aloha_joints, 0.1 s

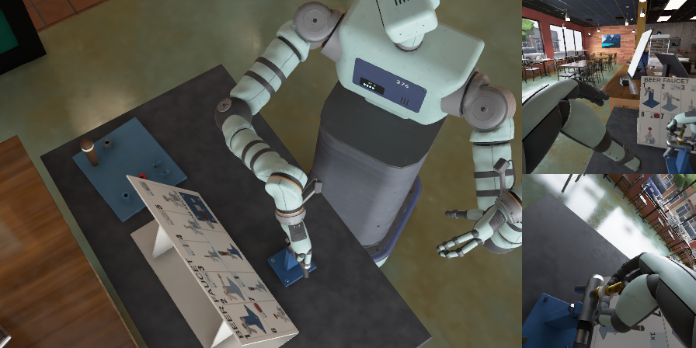R joints 78 29 -41 87 88 -94 42, 578 11 136, 2 0 -100, 69 73 1, 6, tips 15 26 90, 15 53 91, 5 37 54. L joints 52 37 34 127 118 -137 107, 457 268 331, 29 -73 -62, -95 -16 -26, 81, tips 13 10 103, 18 -89 104, 3 -89 105. Torso joints 213. Base. Camera 1080 175 1522, -41 -22 -89, -50 86 2
[0.903, 0.649, 0.592, 2.225, 2.065, -2.385, 1.875, 1.00, 0.013, 0.010, 0.103, 0.018, -0.089, 0.104, 0.003, -0.089, 0.105, 1.365, 0.514, -0.722, 1.513, 1.531, -1.632, 0.740, 0.08, 0.015, 0.026, 0.090, 0.015, 0.053, 0.091, 0.005, 0.037, 0.054, 0.213, 0.000, 0.000, 0.000]

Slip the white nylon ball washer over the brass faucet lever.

[0.903, 0.649, 0.591, 2.225, 2.065, -2.385, 1.875, 1.00, 0.013, 0.010, 0.103, 0.018, -0.089, 0.104, 0.003, -0.089, 0.105, 1.365, 0.514, -0.722, 1.513, 1.531, -1.632, 0.740, 0.08, 0.015, 0.025, 0.090, 0.015, 0.054, 0.091, 0.005, 0.038, 0.054, 0.213, 0.000, 0.000, 0.000]
